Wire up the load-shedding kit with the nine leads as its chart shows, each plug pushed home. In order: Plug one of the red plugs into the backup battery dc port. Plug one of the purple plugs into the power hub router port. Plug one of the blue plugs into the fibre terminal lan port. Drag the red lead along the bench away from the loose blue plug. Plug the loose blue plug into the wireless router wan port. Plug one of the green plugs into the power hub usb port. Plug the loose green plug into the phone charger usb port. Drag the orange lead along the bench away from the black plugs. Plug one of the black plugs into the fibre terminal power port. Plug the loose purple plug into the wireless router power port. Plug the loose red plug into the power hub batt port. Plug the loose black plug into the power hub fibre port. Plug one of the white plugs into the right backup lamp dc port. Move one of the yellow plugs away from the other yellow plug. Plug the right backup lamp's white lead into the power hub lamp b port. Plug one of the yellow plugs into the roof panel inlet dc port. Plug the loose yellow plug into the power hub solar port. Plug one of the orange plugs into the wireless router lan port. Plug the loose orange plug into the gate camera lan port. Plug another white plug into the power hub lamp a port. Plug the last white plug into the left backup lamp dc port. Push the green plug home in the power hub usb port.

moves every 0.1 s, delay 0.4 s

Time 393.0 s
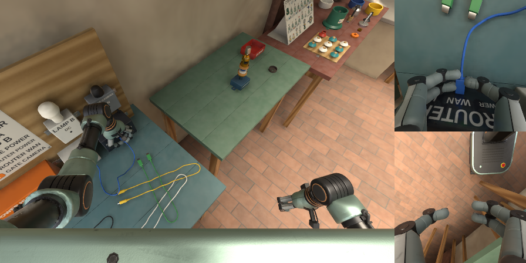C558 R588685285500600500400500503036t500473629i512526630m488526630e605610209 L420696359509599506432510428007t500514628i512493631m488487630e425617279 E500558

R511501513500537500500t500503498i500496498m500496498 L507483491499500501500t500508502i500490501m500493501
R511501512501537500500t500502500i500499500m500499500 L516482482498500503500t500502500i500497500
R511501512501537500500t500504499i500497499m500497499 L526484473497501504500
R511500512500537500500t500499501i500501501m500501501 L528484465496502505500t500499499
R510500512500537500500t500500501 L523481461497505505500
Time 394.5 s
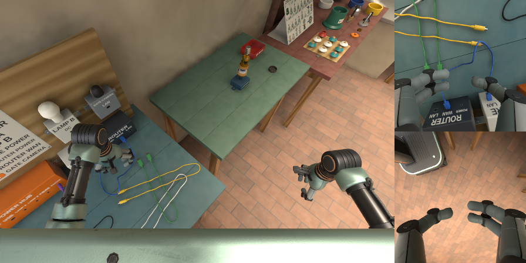C558 R604687306500600500539500592023t500479630i512520630m488520630e608613229 L425676316500600501408500460036t500527629i512474631m488474631e417625234 E500558

R510501512500537499500 L489515466499513500500
R510501512500537500500 L493512476499509499500
R511501513500537500500 L496507487500505499500
R511501514500537500500
R510501513500537500500
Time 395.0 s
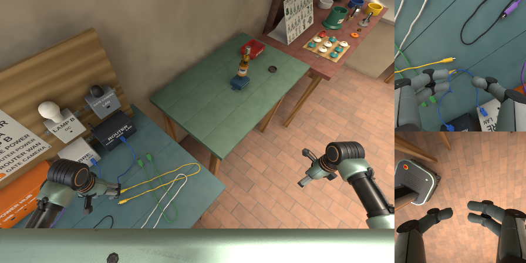C558 R610688313500600500588500548023t500479630i512520630m488520630e608614236 L417682291499600501400500495036t500527629i512474631m488474631e400612213 E500558

R510501512501536499500 L500499500
R509500510501531499500
R507499508500524500500
R504499504500513500500
hold
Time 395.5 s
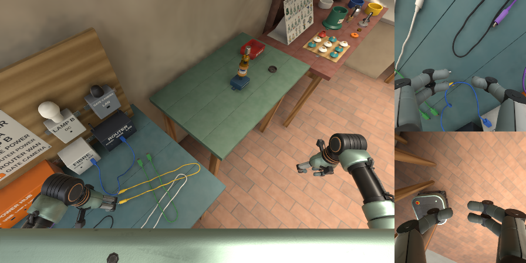C558 R615689320499600500598500482023t500479630i512520630m488520630e607615244 L416685287500600500400500501036t500527629i512474631m488474631e397610211 E500558

hold
R500499499500500500500
hold
hold
hold
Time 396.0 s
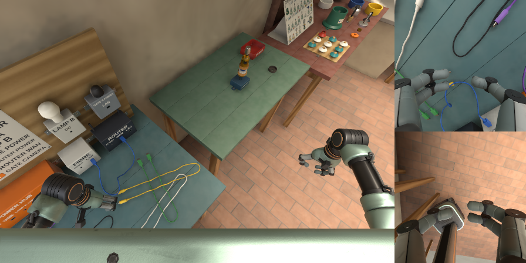C558 R618689323500600500589500455023t500479630i512520630m488520630e606615246 L416685287500600500400500501036t500527629i512474631m488474631e398610211 E500558

B496503506
B489509516
B481515528
B473521539
B466526548
R497497497 B459531558
B453534567
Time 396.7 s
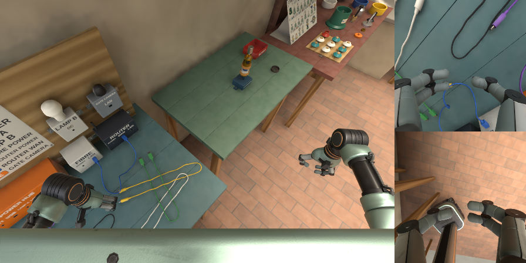C558 R617690322499600499589500455023t500479630i512520630m488520630e603615245 L415684286500600500400500501036t500527629i512474631m488474631e395610206 E500558

B449536573
B447538576
B443540581
B444539580
B444539580
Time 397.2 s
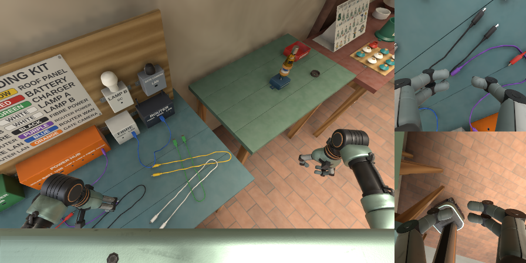C558 R618689323500600500589500455023t500479630i512520630m488520630e604615246 L416685286500600500400500501036t500527629i512474631m488474631e396609205 E500558

B446539577
B449537573
B452534568
B457531562
B465526551
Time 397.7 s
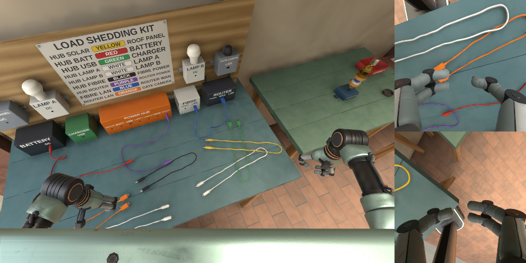C558 R618689323500600500589500455023t500479630i512520630m488520630e604615246 L416685287501600500400501501036t500527629i512474631m488474631e396610205 E500558

L502499499500500501500 B473521541
B480516531
L503499502 B488510519
hold
hold
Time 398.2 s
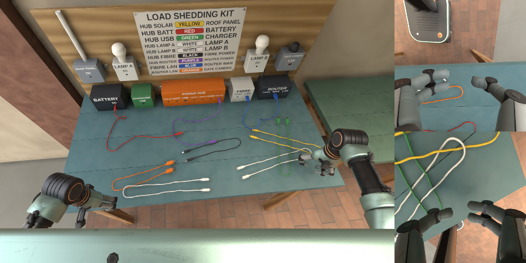C558 R618689324500600500589500455023t500479630i512520630m488520630e606615248 L416685288501600501400501501036t500527629i512474631m488474631e398610209 E500558

hold
hold
hold
hold
R498507499500498500500t500504500i500496500m500496500
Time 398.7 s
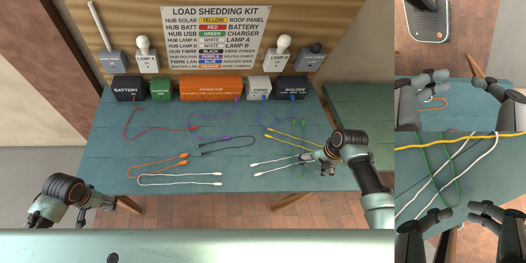C558 R618689323500600500589500455023t500479630i512520630m488520630e606615247 L416685287500600500400500501036t500527629i512474631m488474631e398610211 E500558

R499518500500497500500t500505498i500496499m500496499
R499523501500496500500t500503500i500497500m500497500
R500522501501496499500t500505497i500496498m500496498
R499518500t500510494i500491496m500491496
R499514499t500500499i500499500m500499500
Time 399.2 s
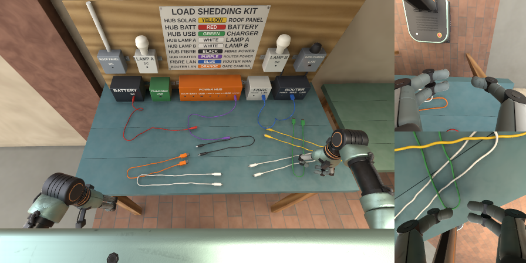C558 R618692324500600500590500456020t500481630i512518630m488518630e604616248 L416685287500600500400500501036t500527629i512474631m488474631e398610211 E500558

R499512499t500495503i500503502m500503502
R500511499500500500500
R500507499
Rt500499501
hold
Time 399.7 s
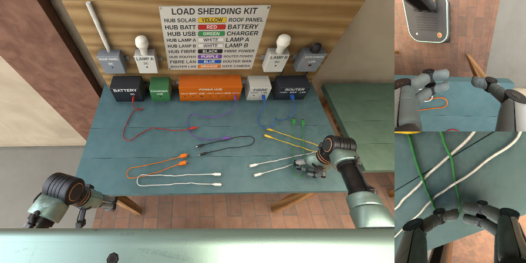C558 R617702324500600500592500460008t500487626i512512628m488512628e600618250 L416685287500600500400500501036t500527629i512474631m488474631e398610211 E500558

Ri500501501m500501501
Rt500504501i500497501m500497501
Rt500505501i500496501m500496501
Ri500495500m500495500
Rt500504500i500495500m500495500
